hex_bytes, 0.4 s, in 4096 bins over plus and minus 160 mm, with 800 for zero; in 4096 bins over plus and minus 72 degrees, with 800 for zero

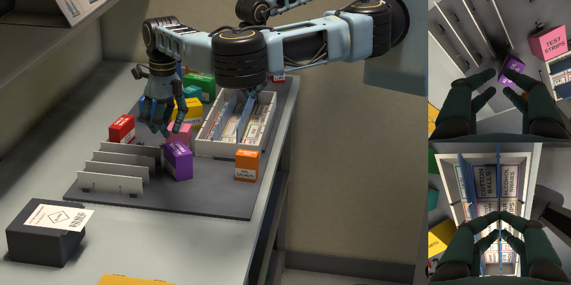R 102 711 1734, 2 100 1, 98 -1 -21, 0, tips 19 -6 130, 19 7 131, -19 7 130, -19 -6 131. L -108 674 1426, 0 100 0, 64 0 77, 11, tips 19 14 131, 19 -14 131, -19 -14 131, -19 14 131. Base. Camera 810, 0 45 89, 100 0 0

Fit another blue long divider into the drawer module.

8147FC87B7F47E6801FFB800800800800800800800800800800800800800800800800800800E58800800800800800800800800800800800800800800800
